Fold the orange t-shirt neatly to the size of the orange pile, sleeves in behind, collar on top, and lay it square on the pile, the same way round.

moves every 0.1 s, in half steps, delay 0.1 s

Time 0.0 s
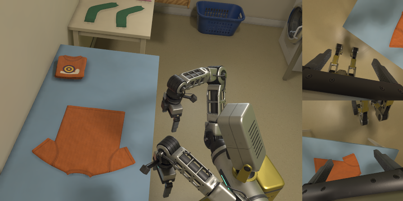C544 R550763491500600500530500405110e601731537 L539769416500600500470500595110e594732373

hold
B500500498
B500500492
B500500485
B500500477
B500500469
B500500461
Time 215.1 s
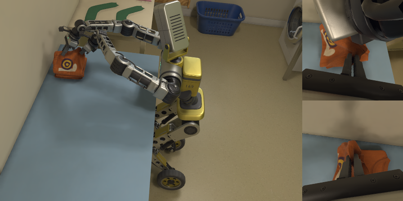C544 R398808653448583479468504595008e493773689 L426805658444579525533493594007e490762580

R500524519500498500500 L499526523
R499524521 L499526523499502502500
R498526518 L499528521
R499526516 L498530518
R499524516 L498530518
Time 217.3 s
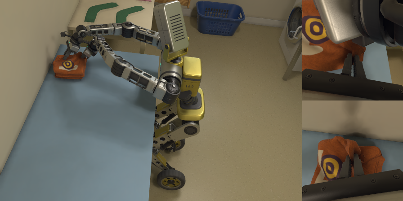C544 R397823663448583479468504594008e494781696 L426821670449580533531482593007e489773589

R501502503 L501496503516498489500
R501502503500500500500 L501500503517498487500
R501504503 L501504503519498486500
R501504503 L501502503517496487500
R501504503 L501502503516496486500
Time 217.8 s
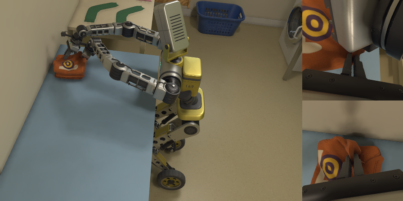C544 R397823664448583480468503595008e495781697 L426820670458579544526464590007e487776585

L500502504516498486500
R502502501 L499502502
L500502500504500498500
L500500500
hold
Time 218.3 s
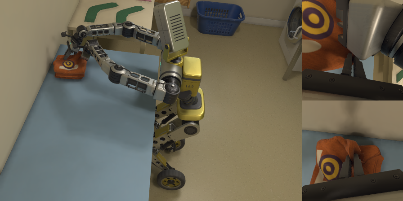C544 R398824664448583480468503595008e495781698 L426821671464578552520453586007e486779583

hold
R499492497502500501500 L499492497
R500484496506500502500 L502484494501502498500
R502480494508500503500 L503480492502502497500
R500482493506500502500 L500480493
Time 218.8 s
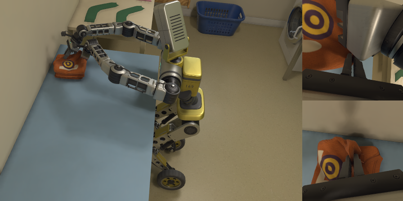C544 R397822664447583482468500595008e495780697 L426818670465578552521452585007e486778582

R500482493506500502500 L502482494502502497500
R502482494508500503500 L502482494
R503482492507500504500 L502482494499502497500e504482498
R501482491505500503500e502480494 L502482494499502497500e501484498
R500486493 L500488496
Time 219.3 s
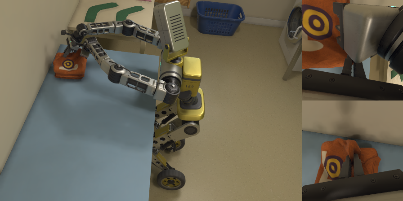C544 R398817663446583486468495595008e495777696 L426813668467578553520451584007e486776580

R499494497
R500500500502500501500
hold
hold
hold
